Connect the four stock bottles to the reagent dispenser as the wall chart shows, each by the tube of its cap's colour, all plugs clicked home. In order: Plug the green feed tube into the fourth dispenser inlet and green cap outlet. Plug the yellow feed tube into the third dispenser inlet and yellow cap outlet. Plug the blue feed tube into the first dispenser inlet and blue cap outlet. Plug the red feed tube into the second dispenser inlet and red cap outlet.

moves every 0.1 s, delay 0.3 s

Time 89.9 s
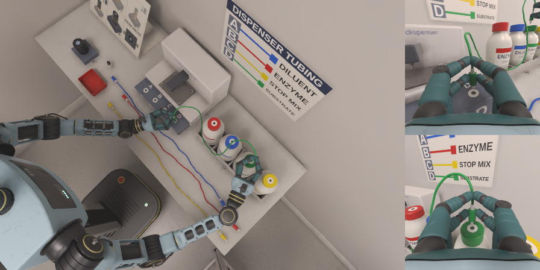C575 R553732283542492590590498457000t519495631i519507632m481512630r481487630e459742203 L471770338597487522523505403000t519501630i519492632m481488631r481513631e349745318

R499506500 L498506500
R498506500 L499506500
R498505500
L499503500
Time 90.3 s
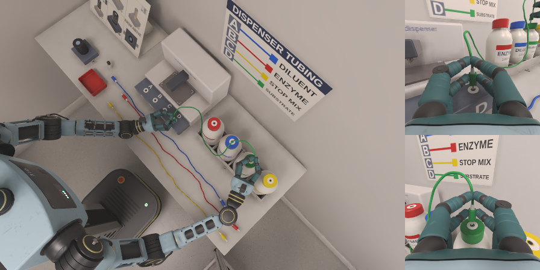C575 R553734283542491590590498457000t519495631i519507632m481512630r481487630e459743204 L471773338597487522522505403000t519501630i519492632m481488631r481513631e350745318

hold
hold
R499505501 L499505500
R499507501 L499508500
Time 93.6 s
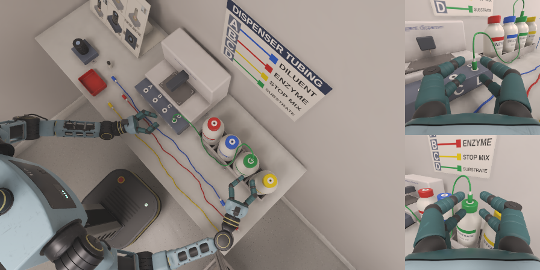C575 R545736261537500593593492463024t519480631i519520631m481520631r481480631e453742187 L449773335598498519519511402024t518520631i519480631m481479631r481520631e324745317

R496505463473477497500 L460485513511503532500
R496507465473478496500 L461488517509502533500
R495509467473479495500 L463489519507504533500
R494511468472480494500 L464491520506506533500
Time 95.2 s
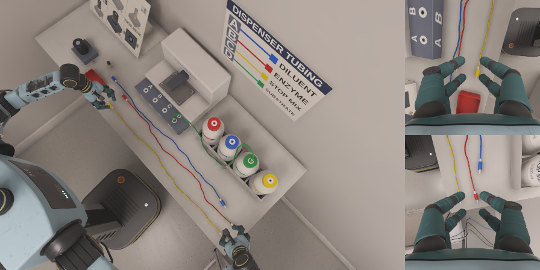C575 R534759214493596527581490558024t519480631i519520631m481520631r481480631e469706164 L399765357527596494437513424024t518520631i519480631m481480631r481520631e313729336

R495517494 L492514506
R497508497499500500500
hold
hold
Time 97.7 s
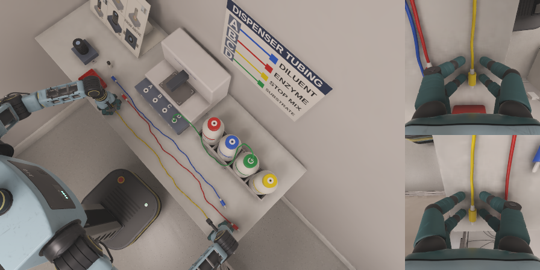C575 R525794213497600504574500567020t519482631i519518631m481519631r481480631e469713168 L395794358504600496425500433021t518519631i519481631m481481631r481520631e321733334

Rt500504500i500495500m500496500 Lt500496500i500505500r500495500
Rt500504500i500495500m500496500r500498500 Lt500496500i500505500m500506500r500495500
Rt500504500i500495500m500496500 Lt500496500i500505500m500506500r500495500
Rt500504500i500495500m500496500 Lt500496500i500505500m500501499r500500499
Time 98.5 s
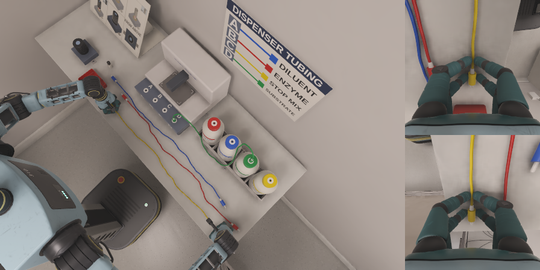C575 R525794213497600505574499567002t519490631i519508631m481513631r481482630e469713168 L395794359504600496425501434002t518509631i519492631m481485631r481514631e321733334

Rt500507497i500489495m500493498r500506499 Lt500497499i500504498m500501500r500500501
Rt500518490i500474485m500478490r500522491 Lt500487493i500519490m500516494r500485494
Rt500526483i500462472m500466480r500534481 Lt500478487i500532479m500529485r500472485
Rt500529481i500460469m500465477r500535478 Lt500472482i500539470m500537476r500464476
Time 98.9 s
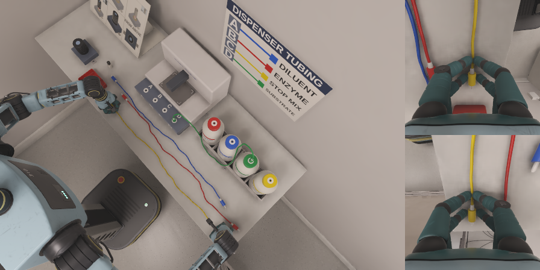C575 R525794213497600505574499567000t519491633i519508633m481515631r481482631e469713167 L395794358504600496425501434000t518508633i519492633m481484631r481514631e321733334

Rt500528482
Lm500535477r500465477
Rr500534479
hold
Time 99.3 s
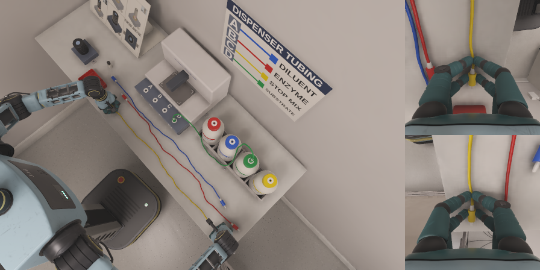C575 R525794213496600505574499567000t519492632i519506632m481511630r481486630e469713168 L395794358504600496425500434000t518507632i519494632m481487630r481512630e321733334

hold
R498489502 L501490498
R497475505 L504477496
R498458508502501500500 L510460494499498497500
R499446510505502500500 L514450492498496493500
R503436513512506502500 L519448492497492486500
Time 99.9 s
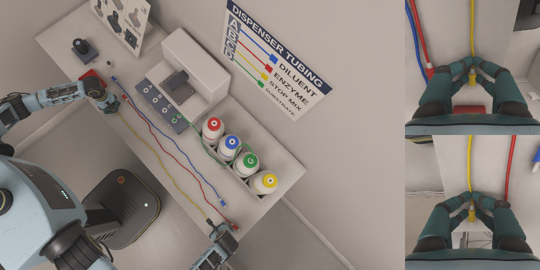C575 R525794213496600505574500567000t519492632i519506632m481511630r481486630e469713167 L395794358504600496425500434000t519506631i519494632m481487630r481512630e321733334

R507431516518510503500i500462470 L523451492495489480500
R511431517523513504500 L525458492493487476500
R515435517525514504500 L525464492492486474500
R517441516527515504500 L525471492491485473500
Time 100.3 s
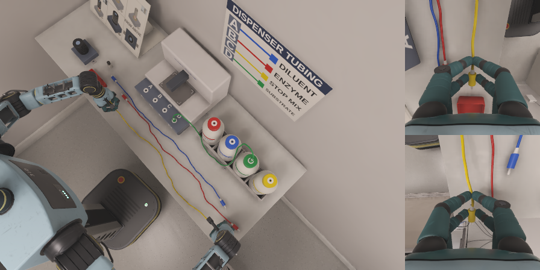C575 R525779217497599510576496565000t519492632i519506632m481511630r481486630e469707163 L400780356511599495428504431000t519506631i519494632m481487630r481512630e321732336

R518447516527515504500 L524475493491485473500
R519452516528515504500 L524480493491485473500
R519456516528515504500 L524483493492485474500
R520459516528515504500 L523486493492484474500
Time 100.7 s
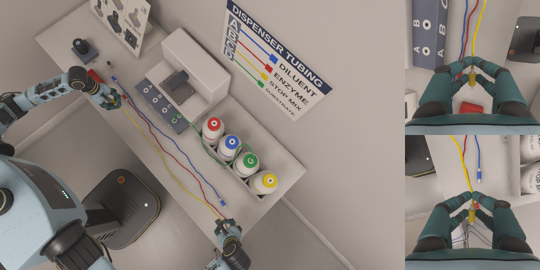C575 R530757223496593536585484550000t519492632i519506632m481511630r481486630e467709162 L409767353539592491442516420000t519506631i519494631m481487630r481512630e317733333

R521462516528516504500 L523488493493484474500
R522466517527516504500e500512509 L522491493493483474500
R522469517527516504500 L523493493494483473500
R523472518527516504500 L523496493494482474500
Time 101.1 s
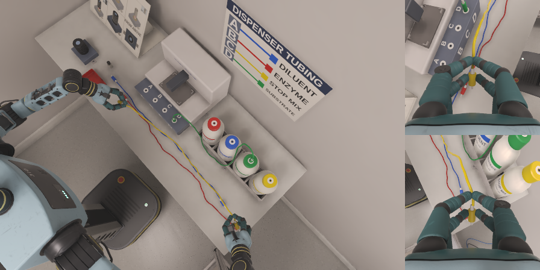C575 R536742229501577563593476528000t519492632i519506632m481511630r481486630e467713165 L418761351565576492463522410000t519506631i519495631m481487630r481512630e314738325

R523475518528516503500 L523498493495482474500
R524478520528516503500 L523500494495482474500
R525481522528516503500 L525501494496482474500
R526485524528516503500 L527504495496483474500
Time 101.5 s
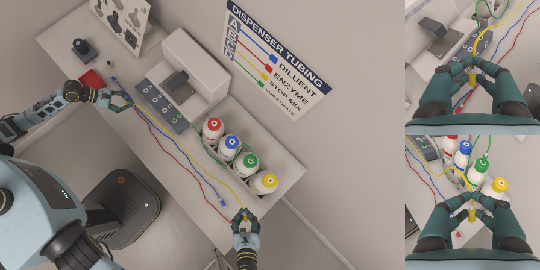C575 R544731235511556582597476504000t519492632i519506632m481511630r481486630e467717168 L427758349585553501487522403000t519506631i519495631m481487630r481512630e314744313

R527488527528516503500 L531506495496483474500i500536472
R529494531528516503500 L536509497495483473500
R530499536527516503500 L541512498495484474500
R530505541523514503500 L542519505495485479500
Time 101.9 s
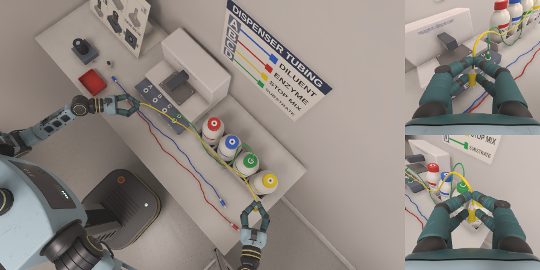C575 R553724242524529593596482480000t518492632i519506632m481511630r481486630e467724174 L436757347595527516512516402000t518506631i519495631m481487630r481512630e318749298

R528510543518511502500 L538525512496488486500
R521511538511507501500 L531522514498493492500
R514510528506504501500 L525514509
R507505516 L515507504
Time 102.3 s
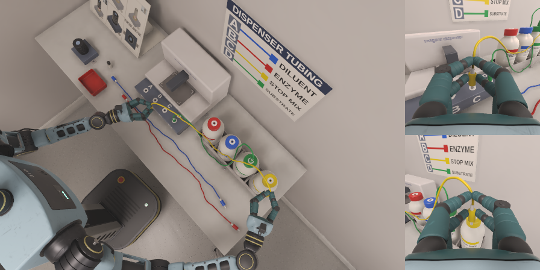C575 R564723252540502592592495460000t518492632i519506632m481511630r481486630e467732188 L450759346595500532532504405000t518506631i519496631m481487630r481512630e325749306

Ri500462471
hold
hold
hold
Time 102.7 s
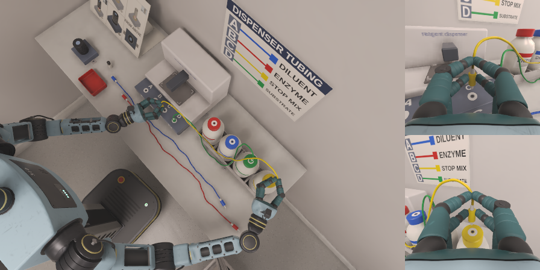C575 R570726263545494589589500455000t518492632i519506632m481511630r481486630e470733199 L459765350592494538538500408000t518506631i519496631m481487630r481512630e335747316

hold
hold
hold
R498499500
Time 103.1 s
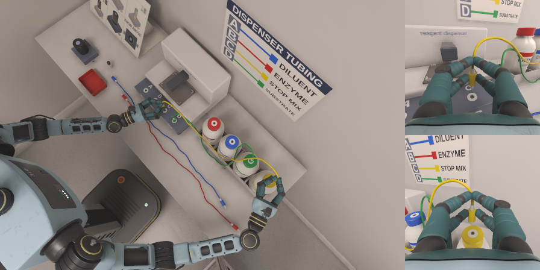C575 R571726264545494589589500455000t519492632i519505632m481511630r481486630e470733200 L459765351592494538538500408000t518506631i519496631m481487630r481512630e336747316

hold
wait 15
R498501500500500499500 L499502500500500499500
R498503500500500498500 L499504500
R498505500 L499506500501500498500
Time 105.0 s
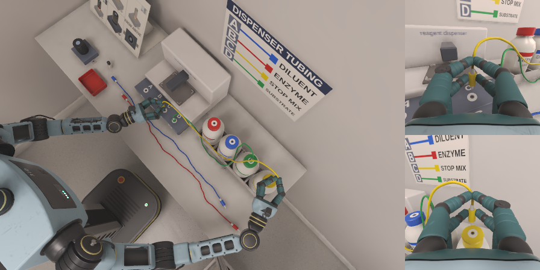C575 R571726264545494589589500455000t519493631i519506632m481511630r481486630e470733200 L459765351592494538538500408000t518506631i519496631m481487630r481512630e336747316

R499506500501500498500 L499506500501500497500
R499506500501500498500 L499507500
R499506500501500497500 L499508500500500497500
R499506500 L499507500
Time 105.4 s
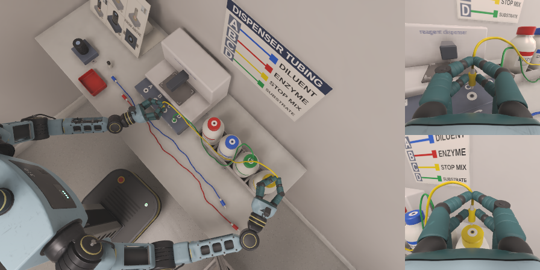C575 R570728264545493589589499455000t519493631i519506632m481511630r481486630e470733200 L460767351592493538538500408000t518506631i519496631m481487630r481512630e337746317

R498506500500500498500 L499507500500500498500
R498506500i500462470 L499506499
R498506500 L499507500
R498506500 L499506500
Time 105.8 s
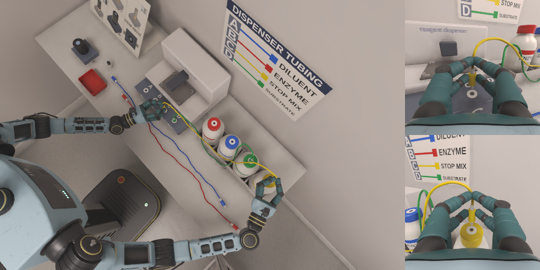C575 R571730264545491589589497455000t519493631i519506632m481511630r481486630e470734202 L460769351592490538538499408000t518506631i519496631m481487630r481512630e338746319

R499506500 L499507500
R499506500 L499507500
R499506500 L499507500
R498506500 L498506500
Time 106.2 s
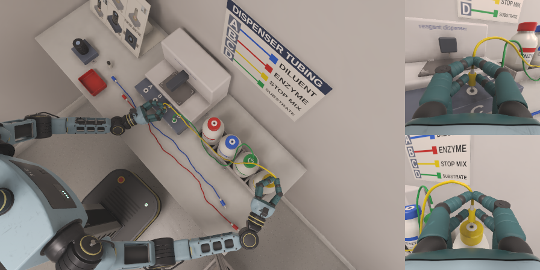C575 R571732264545491589589496455000t519493631i519506632m481511630r481486630e470734203 L460772351592489538538499408000t518506631i519496631m481487630r481512630e340745319

hold
L499503500
hold
hold
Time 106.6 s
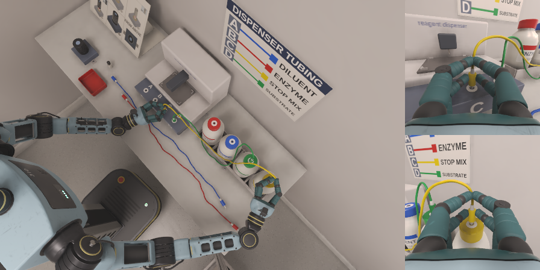C575 R571734264545491589589496455000t519493631i519506632m481511630r481486630e470734204 L460774351592489538538499408000t518506631i519496631m481487630r481512630e341745319

R499504500 L499505500
R499507500 L499508500
R499509500 L499509500
R499510500 L499510500
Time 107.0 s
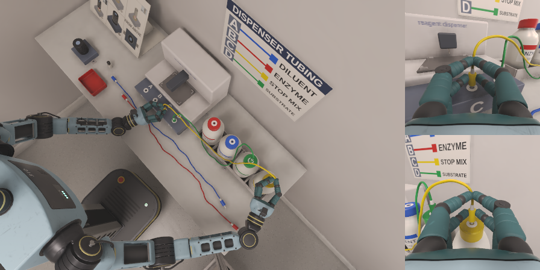C575 R570735264545491589589496455000t519493631i519506632m481511630r481486630e470734204 L460774351592489538538499408000t518506631i519496631m481487630r481512630e342745319

R499511501 L499511500
R500512501 L500512500
L500512500
R501510501 Lt500475484
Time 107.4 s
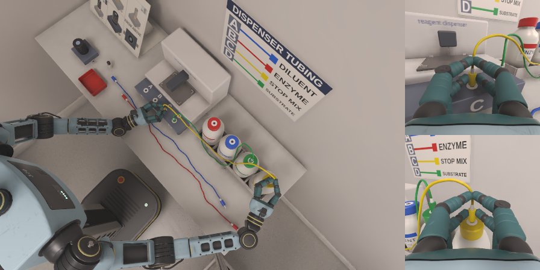C575 R570736263545490589589496455000t519493631i519506632m481511630r481486630e471734205 L459775351592488538538499408000t518506631i519496631m481487630r481512630e343745319

R500508501
hold
hold
R500505501499500500500t500523486i500465474m500469480r500530482 L500505500500500501500t500478486i500532476m500532480r500468480
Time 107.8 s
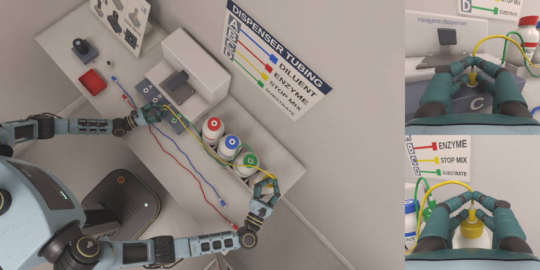C575 R570737263545490589589496455000t519493631i519506632m481512630r481487630e471733205 L459776351592488538538499408000t518506631i519496631m481487630r481512630e344745319

R499502500500500500500t500509494i500482488m500483491r500517492 L499502500500500500500t500492494i500515489m500518491r500482491
R499501500t500493499i500505497m500501499r500500499 L499501500t500508499i500493498m500500499r500501499
R499500500500500500500t500487500i500514499m500508501r500494501 L499500500t500514500i500484500m500493501r500508501
Rt500485501i500515499m500509501r500493501 Lt500515501i500482501m500492501r500508501
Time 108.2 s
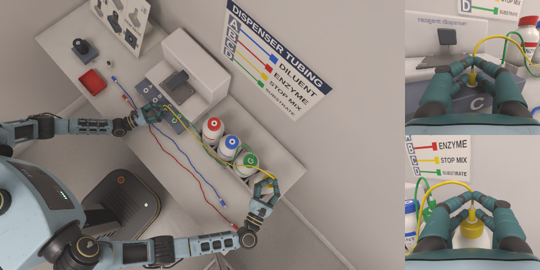C575 R570737263545489589589495454000t519493631i519506632m481512630r481487630e471733206 L459776351592488538538499408000t518506631i519496631m481487630r481512630e344745319

Rt500490501i500512501m500509501r500493502 Lt500510501i500487502m500492501r500508501
Rt500497501i500505501m500504501r500497501 Lt500503501i500495501m500494501r500503501
R496497498m500501500 L495499499
R492497490t500501500m500499500r500501500e495503488 L486498496t500499500r500499500
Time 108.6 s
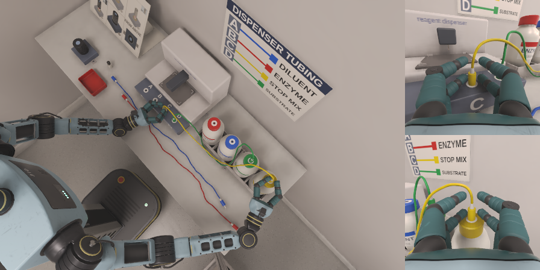C575 R571738263545489589589496454021t519480631i519518630m481519631r481481630e470734205 L460776351592488538538499408021t518520631i519482630m481482631r481519631e343745319

R487497479 L474497492t500499500
R478496465498499500500i500499500 L458492491501501502500
R471494456495497500500 L446488492502503505500m500501500
R466493455487494499500 L440482501504507513500m500502500
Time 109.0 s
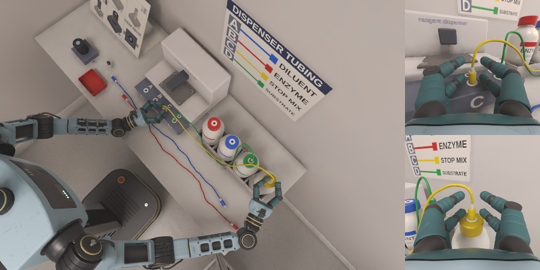C575 R570737262545489589589496454025t519480631i519521631m481521631r481479631e469735204 L458776350592488538538499408025t518521631i519480631m481478631r481521631e341745319

R465494461480490499500 L441479509505511520500
R467498472474487498500 L448477517506514526500m500502500
R471501481472486498500 L458476519507516528500
R475504488471486498500 L465478522507516529500
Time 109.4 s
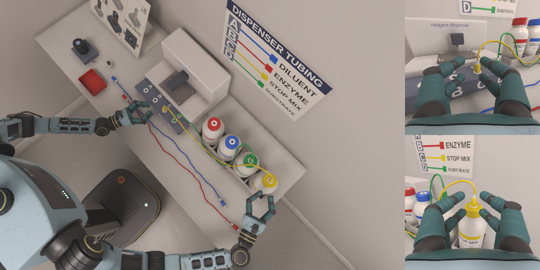C575 R561736248542497591590492458024t519480631i519520631m481521631r481480631e462738191 L441773349594496535535504406024t518520631i519480631m481478631r481520631e323744320

R478506492471486498500 L468481525507516530500
R479509495470486498500 L468484529507515531500
R480511498470486498500 L470487533507514531500
R481513500470486499500 L472488536506514531500
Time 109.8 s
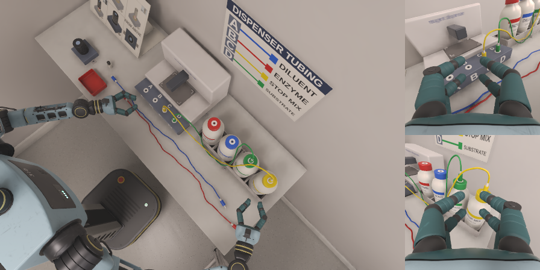C575 R551737242529525592595479476024t519480631i519520631m481521631r481480631e460732177 L427766355595525519514519403024t518520631i519480631m481480631r481520631e305736321

R481514501470486499500 L473489537505514531500
R482516502471487499500 L473490539505515531500
R482519502471487499500e520465494 L473492540505516530500
R483521503470488500500e522464499 L473494542505517530500
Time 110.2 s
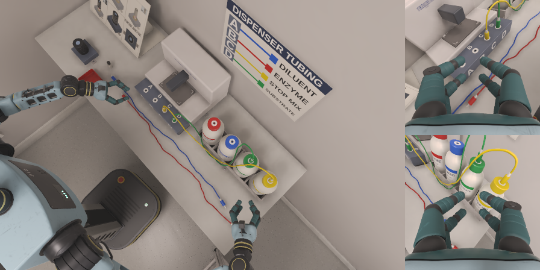C575 R545742241516554582596473499024t519480631i519520631m481521631r481480631e464723170 L418763365583555507490527404024t518520631i519480631m481480631r481520631e302729328

R483523504470488500500e524463504 L473497544505518529500
R484526504470488500500e524469511 L473500546505518529500
R484529503471487500500 L473504547505519528500
R485532501471487500500 L473509546506519528500
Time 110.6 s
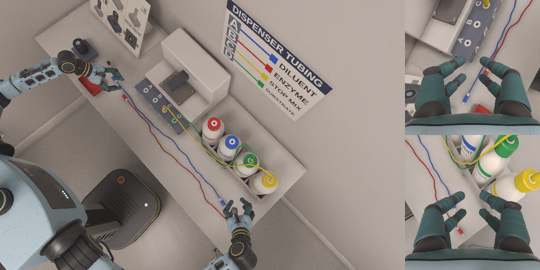C575 R539749242505579561595476522024t519480631i519520631m481521631r481480631e470712167 L409762378560580498464525410024t518520631i519480631m481480631r481520631e308721340

R485534501471488500500 L475513543506519528500
R486535502473489499500 L479517536506517526500
R488533503477490499500 L483519529505514523500
R491529503484493499500 L488520520505510517500
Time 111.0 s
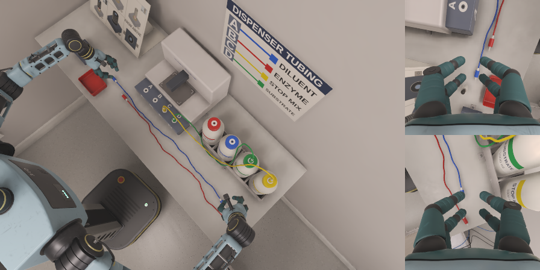C575 R534759243498595532590487541024t519480631i519520631m481521631r481480631e477704172 L400764393532594493439515422024t518520631i519480631m481480631r481520631e321716348

R494524501490495499500 L492519512504506511500
R496515500 L495514506503503506500
hold
R498502499500500500500
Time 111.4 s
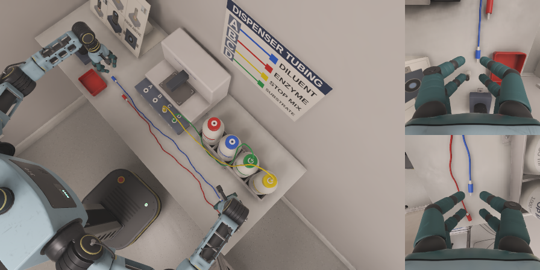C575 R531770243497600508585499552024t519480631i519520631m481521631r481480631e480711181 L394770403508600494426502433024t518520631i519480631m481480631r481520631e334713351

hold
hold
hold
hold
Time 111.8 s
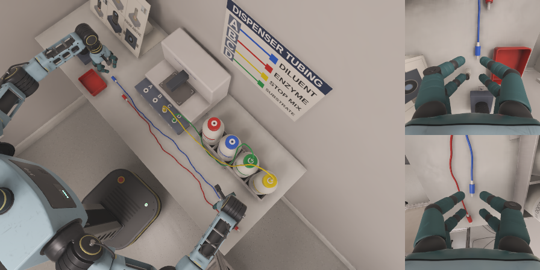C575 R530773243497600505584500554024t519480631i519520631m481521631r481480631e480712183 L393773404504600496425500434024t518520631i519480631m481480631r481520631e337713351

hold
R499500499 L500499499
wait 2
R496505505 L502505492
R492512510 L505511485499500501500
R489523515 L508523478498500502500
R489533515 L509532477497499502500
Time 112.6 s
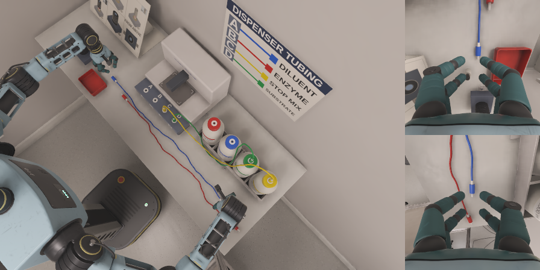C575 R530774243497600505584500554024t519480631i519520631m481521631r481480631e480712183 L393773404504600496425500434024t518520631i519480631m481480631r481520631e337713351

R491541513 L507541480
R494543508500500500500 L505544486
R496536504 L501538492
R497527501 L500528496500500500500
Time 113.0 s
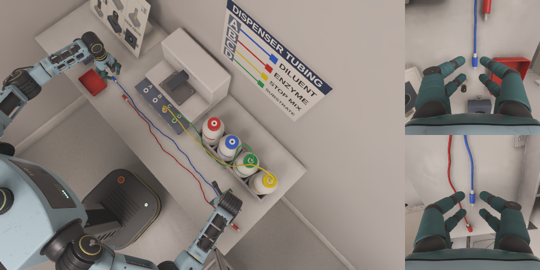C575 R527782247497600505584500554024t519480631i519520631m481521631r481480631e480716186 L396781397502600494425497434024t518520631i519480631m481480631r481520631e338716350

R498516500 L499517498
R498509499 L499510499
R499504499
hold
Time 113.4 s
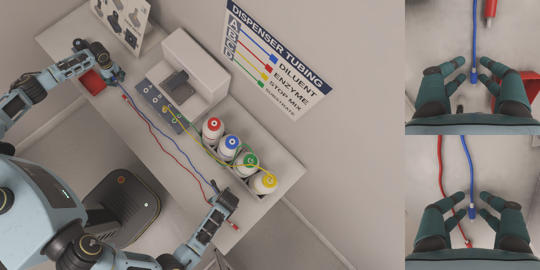C575 R526793249496600505584501554024t519480631i519520631m481521631r481480631e478721191 L397793395502600493425496434024t518520631i519480631m481480631r481520631e342720347

Rm500499500
Rt500505500i500494500m500495500r500504500 Lt500495500i500505500m500504500r500495500
hold
Rt500505500 Lt500495500i500505500r500495500
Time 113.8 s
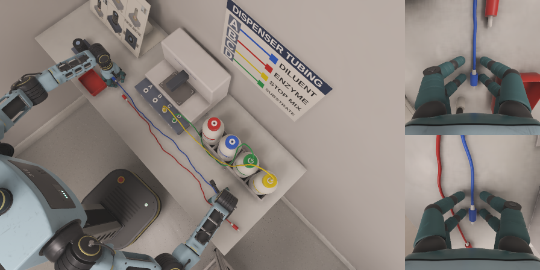C575 R526794249497600505584500554024t519480631i519520631m481521631r481481631e478722191 L397794395502600494425497434024t518520631i519480631m481480631r481520631e343721346

Rt500505500i500494500m500495500r500504500 Lt500495500i500505500m500504501r500495500
Rt500505500i500494500m500495500r500504500 Lt500495500i500505500r500495500
R499503499t500505500i500494500r500504500 Lt500495500i500505500m500504500r500495500
Rt500505500i500494500m500495500r500504500 Lt500495500i500505500m500505500r500495500
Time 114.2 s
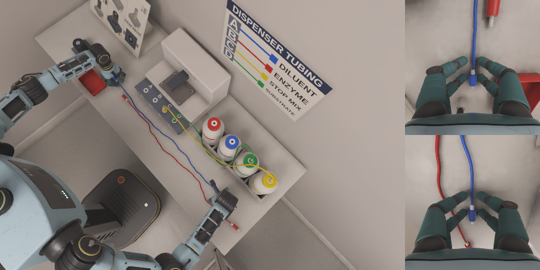C575 R526794249497600505584500554014t519485631i519515631m481518631r481483631e478722191 L397794395502600494425498434014t518515631i519484631m481482631r481516631e343721346

Rt500505500i500494500m500495500r500504500 Lt500495500i500505500m500503500r500499500
Rt500505500i500494500r500502500 Lt500495500i500505500m500501500
Rt500506500i500493499m500500499r500499500 Lt500495500i500506500
Rt500507499i500492499 Lt500494499i500507499
